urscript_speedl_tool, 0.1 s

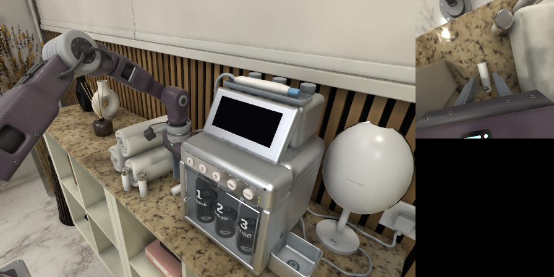R -71 456 590, 2 100 2, -62 0 79, 41. Camera 504, 1 47 88, 100 -2 0

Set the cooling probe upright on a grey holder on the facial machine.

speedl(in_tool([-0.033, -0.003, 0.069, 0.00, 0.00, 0.00]), a=5)
rq_move(160)
